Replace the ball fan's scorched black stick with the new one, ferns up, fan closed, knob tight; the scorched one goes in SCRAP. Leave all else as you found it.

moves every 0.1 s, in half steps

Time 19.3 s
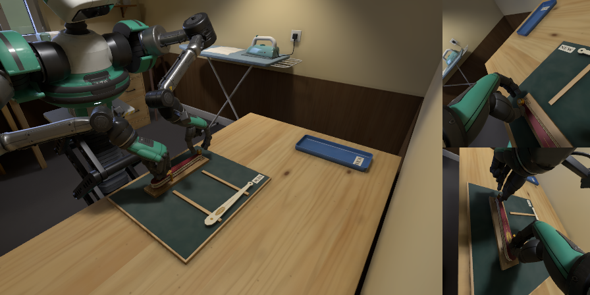C531 R452610395500600500598500520000t515543624i524549625m506550625r490543556l478542551e349567359 L478608427500600500416500446029t515475624i523431626m506431625r490460566l479461560e480525486

L498498504500612503500e515466570
L500500503500612503500
R500500500 L499500501501612501500
L497502503500612503500e521516610
L499500501499610501500e522542623
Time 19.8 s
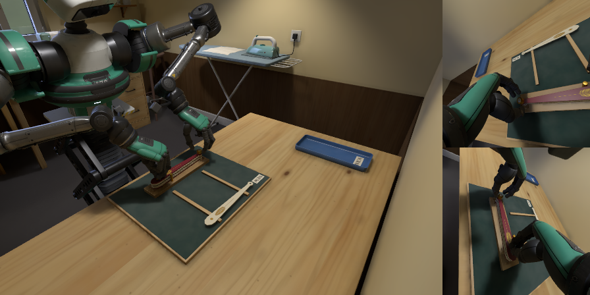C531 R452610395500600500598500520000t515543624i524549625m506550625r490543556l478542551e349567359 L478608427500600501408499539029t515475624i523431626m506431625r490460566l479461560e485520508

Rt500502500i499499500m500499500r500501499 L501500501499610501500e514558622
Rr500500501l501500501 L501500501499606501500
Rr500499502l501499502 L501500501500602503500
Rt501502499r500498503l501499503 L503500500500590503500
Ri500498499r500499503l501499503 L503500500500576503500
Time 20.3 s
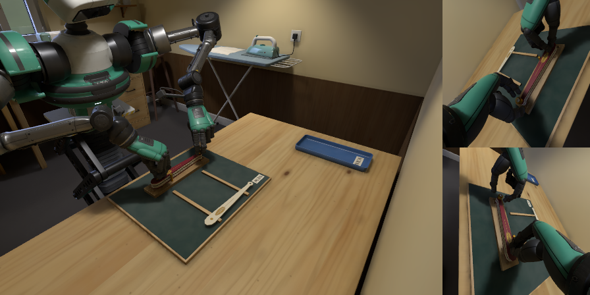C531 R452610395500600500598500520000t515541624i523550626m506550626r490542558l478541553e349567359 L478608428500600501472499596029t515475624i523431626m506431625r490460566l479461560e485527529

Rr500499503l500499503 L503500500500568503500
Rt500503499m500498499 L506498500500566503500
L504500499499568501500
Rl501500500 L503498500499570501500
L500500500499576501500
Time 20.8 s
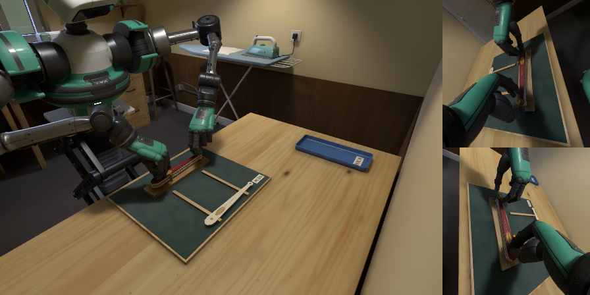C531 R452610395500600500598500520000t515541624i524550625m506550625r490541561l478540555e349567359 L479608428500600500529500596029t515475624i523431626m506431625r490460566l479461560e486531529

L500498500501590501500
Rr500500499 L501500499501604501500e510534434
L500498497500612503500
L500500497499614501500
L499502499500614500500e495516396
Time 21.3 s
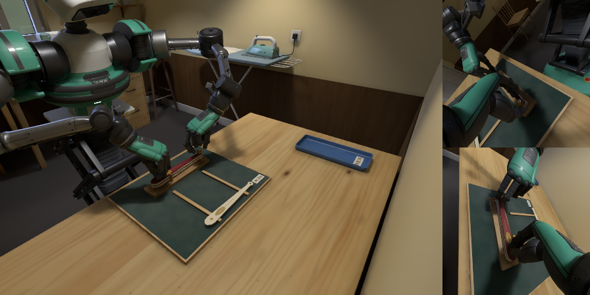C531 R452610395500600500598500520000t515541624i524550625m506550625r490541561l479540555e349567359 L479608427500600500592500540029t515475624i523431626m506431625r490460566l479461560e488540513

L501500499500612500500
L501498499503612500500e480500394
L501500499503614500500
L501500499501614499500e472492412
L500500497501612499500
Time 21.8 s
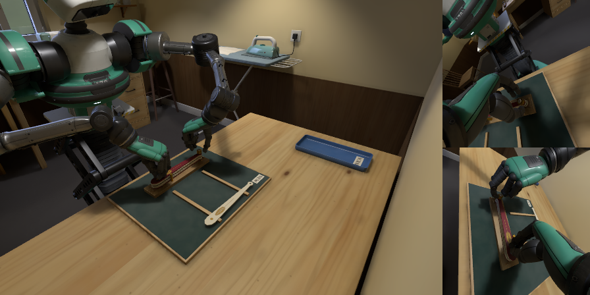C531 R452610395500600500598500520000t515541624i524550625m506550625r490541560l479540555e349567359 L479608427498600499585501447029t515475624i523431626m506431625r490460566l479461560e484542489

L501498499500612497500e475484442
L501498499501604499500
L501498501502566496500
L501502501502528496500
hold
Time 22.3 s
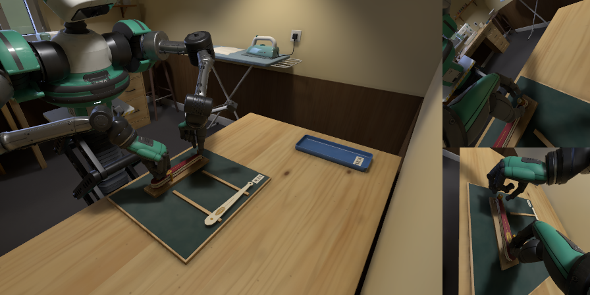C531 R452610395500600500598500520000t515541624i524550625m506550625r490541560l479540555e349567359 L479608427500600500533500406029t515475624i523431626m506431625r490460566l479461560e480539481

L501500499500500500500
hold
Lt500499500i500501500
L499504501t500498500
L499510501t500493498i500504499m500503499r500500499l500500499
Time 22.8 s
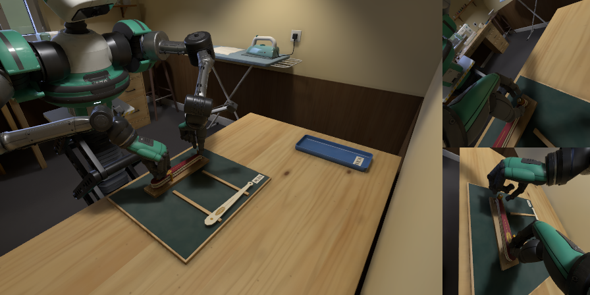C531 R452610395500600500598500520000t515541624i524550625m506550625r490541560l479540555e349567359 L479609427500600500533500406027t515474624i523432626m506431625r490460566l479461560e480539481

L500510500t500495500i500505500m500505500r499500500l500499500
L500504500i500505500m500510500
Li500504500m500503501r500500501l500500501
Lt499497500i500505500m500504500
Lt499496500m500503500
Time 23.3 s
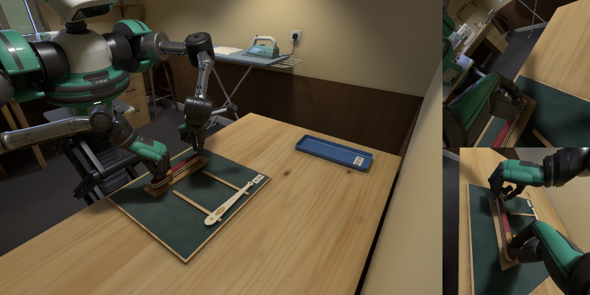C531 R452610395500600500598500520000t515541624i524550625m506550625r490541560l479540555e349567359 L479610427500600500533500406014t515468624i523439625m506439625r490460566l479461560e480540481

Lt500498500i500501500m500501500
Lt501493498i500503499m500503499r500499498l500500498
L500500500t501490496i499504498m500504498r500500497l501500497
L500500500500474500500r500500497
L501500501499432499500t501490497i499507498m500506498r500500497l501499497e510504518
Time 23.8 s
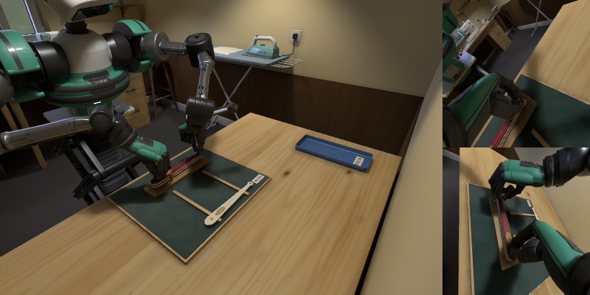C531 R452610395500600500598500520000t515541624i524550625m506550625r490541560l479540555e349567359 L479610427500600500538500407010t515465623i523440625m506441625r490460564l479461558e480541481

L501500501499400499500r500500497
L503498503499388499500t502489497r500500497l500500498
L500500503499388499500t502487496i499507498m500506498r500500497l500500498e527506572
L500500503499388499500t502485495i498508497m500507497l500500498
L500500503497388500500t502486495i498507497r500499497l500499498e525494596
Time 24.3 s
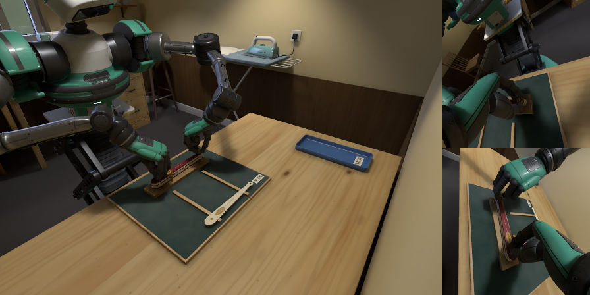C531 R452610395500600500598500520000t515541624i524550625m506550625r490541560l479540555e349567359 L479610427501600501598499483008t515465624i524441625m506442625r490460559l479460554e485542494

L498500504497386500500t502487496m500506498l500499498
L497500503497386500500i499506498l500499498
L497500503499386501500i499507498r499499498e506486605
L499500501499388499500m499505497l500499499
L499500501499388499500t502487496i499506498r500499499
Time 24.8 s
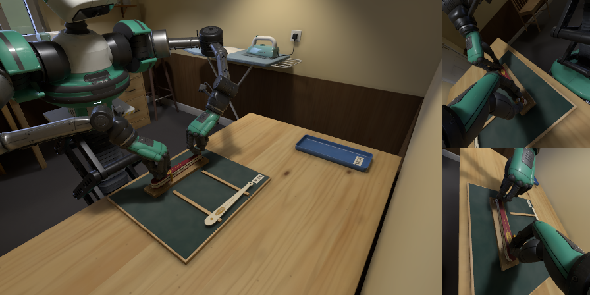C531 R452610395500600500598500520000t515541624i524550625m506550625r490541560l479540555e349567359 L480609427501600501570499571008t515465624i524441625m506442625r490458556l478458551e488539519

L497500503499398499500e490460566
L497498503497414500500t502488496m500504498r500498499e488444540
L499500501499426499500m500505498
L499500501499430499500t502487496
L499500501500434500500e495478507
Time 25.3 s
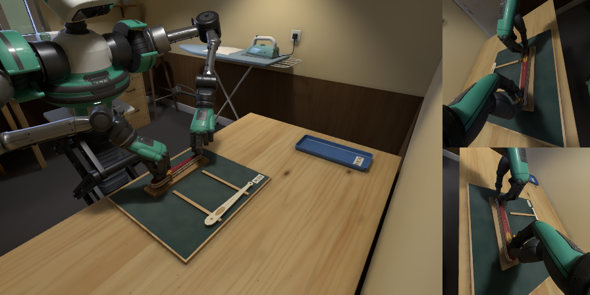C531 R452610395500600500598500520000t515541624i524550625m506550625r490541560l479540555e349567359 L480609428500600500508500600008t515465624i524441625m506442624r490457556l478458551e485527528

Re500502500 L497500500500436500500e499510511
L500500500500436500500e504538513
L499500499500424497500t502488496e508558500
L500498500500404497500
L500498500500390497500
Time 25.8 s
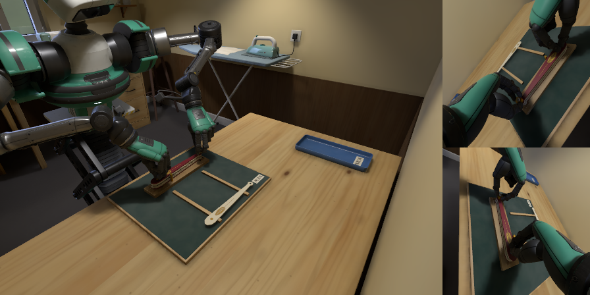C531 R452610395500600500598500520000t515541624i524550625m506550625r490541560l479540555e349567359 L479609428499600500445500583008t515465624i524441625m506442625r490457556l478458551e487535529

L501498499500386497500
L500498497500386497500
L500498497500384497500e500514387
L500498500500384497500e492506386
L500498500500386497500
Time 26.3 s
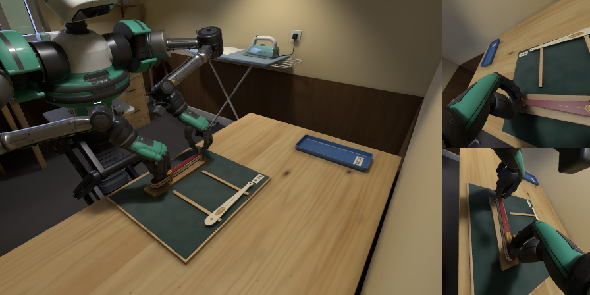C531 R452610395500600500598500520000t515541624i524550625m506550625r490541560l479540555e349567359 L479609427500600499400500501008t515465624i524441625m506442625r490457556l478458551e488538506

L500500500501388499500e478506398
L499502501503386500500e472480404
L500498500503386500500e465450410
L500498500501388499500t502490497m500505498e460444420
L500498500501418499500t501495498i499503499m500502499e469458447
